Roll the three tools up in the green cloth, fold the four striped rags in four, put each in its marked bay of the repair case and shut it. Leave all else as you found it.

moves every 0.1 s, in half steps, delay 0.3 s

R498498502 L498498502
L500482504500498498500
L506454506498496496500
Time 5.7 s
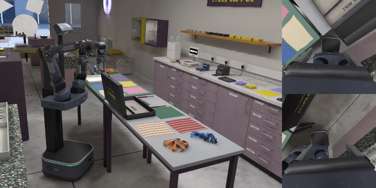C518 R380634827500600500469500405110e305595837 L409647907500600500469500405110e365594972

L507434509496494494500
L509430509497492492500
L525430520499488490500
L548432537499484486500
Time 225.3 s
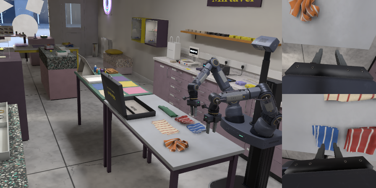C518 R615703765509598483451519585028e658607823 L621689658500600500591500542042e699618664

R503492490508496505500
hold
hold
B501500500
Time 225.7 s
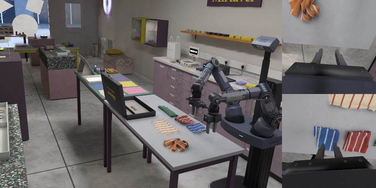C518 R616699758500600499443501582028e656606817 L621689658500600500591500542042e699618664

B510499500
B524496501
B537494501
B542494501
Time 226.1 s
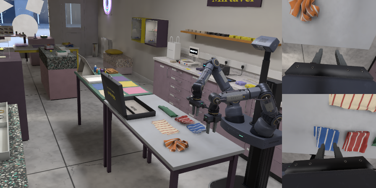C518 R616699758500600500442500582028e656606816 L621689658500600500591500542042e699618664

B538495501
B523497501
hold
hold
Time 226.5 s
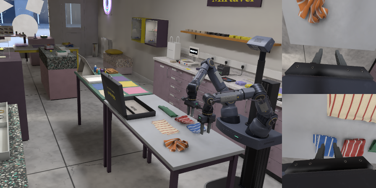C518 R603699754500600500442500582028e643606812 L608690654500600500590500543042e686618660

hold
hold
hold
hold
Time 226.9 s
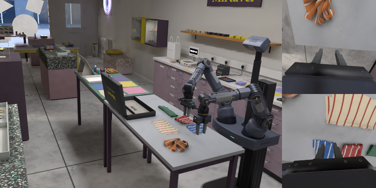C518 R598699752500600500442500582028e638605810 L604689652500600500590500543042e681617658

hold
R494498494500492502532 L498500500500500502518
R485498483500482502500 L492506499
R476496474500472502500 L488508497498500502500
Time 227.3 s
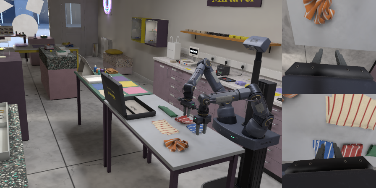C518 R597699752500600500442500582028e637606810 L603690652500600500590500543042e681618658

R470494470500468502500 L486508497498500504500
R470494468500466504500 L486508499
R470496468500464504500 L486510499498500504500
R468496468500464504500 L486510499
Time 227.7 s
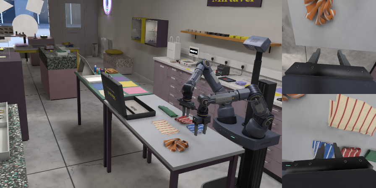C518 R595699749499600500435499576028e634607809 L602690652500600500590500543058e679619658

R468496468500466504500 L486508497498500504500
R468496468500466504500 L484508497
R468496468500464504500 L486510497500500504500
R468498468500464504500 L486510499500500504500
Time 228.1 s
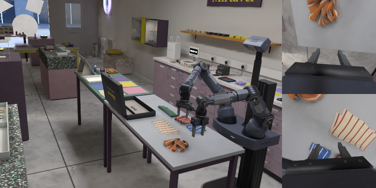C518 R587698742497600499416498555060e628612805 L598693651497600498590503543060e677621658

R468498468500466504500 L486508497498500504500
R464500468500466504500 L484508499498500504500
R462502467502466506500 L486510499498500504500
R462502467502466506500 L486510497498500504500
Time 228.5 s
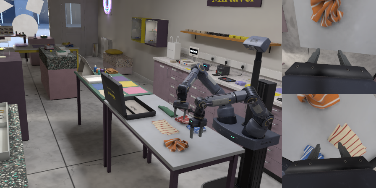C518 R581698736495600498406496534060e622616800 L595695651495600498590506543060e675622658

R462502467502466506500e472536474 L486508497498500504500
R460506469502464504500 L484508497
R458510469500466504500 L486510497500500504500
R456510467500464506500 L486510497498500504500
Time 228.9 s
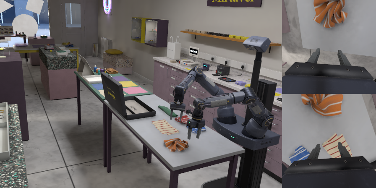C518 R573698729493600498401493510060e617622794 L592697650492600496590508543060e673624659

R458508469502466506500 L488508497498500504500
R462506471502470506500 L488508499
R468506476502474506500 L490508499500500502500
R475504480500478504500 L492504499500500502500
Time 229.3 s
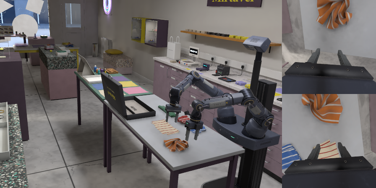C518 R562700721490599496402489481060e611630788 L588700649490599495590511543060e671626659

R481504487500484502500 L494502500498500504500
R490500493500492502500
R498500498500496502500
L502498500
